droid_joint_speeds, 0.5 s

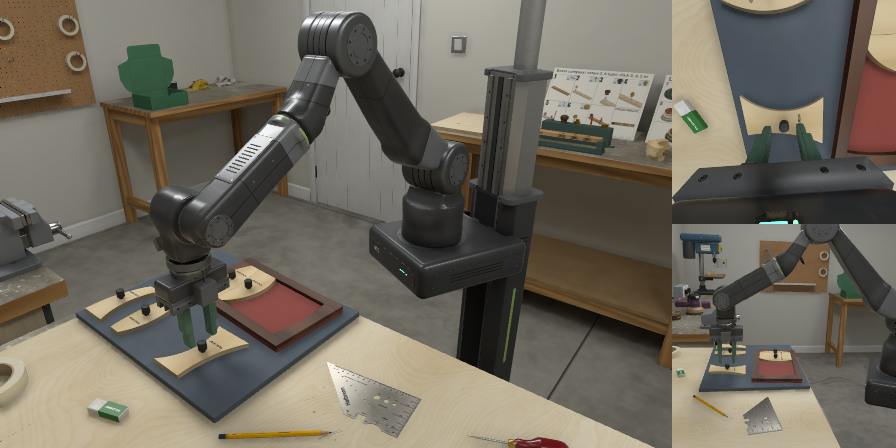R joints -23 55 65 0 60 87, 650 182 75, 0 0 -100, -90 -44 0, 34. Torso joints 508. Camera 721 930 594, -37 -84 -41, -91 41 -2

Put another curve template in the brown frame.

[0.00, 0.06, 0.01, 0.00, -0.07, 0.00, 0.75, 0.000]
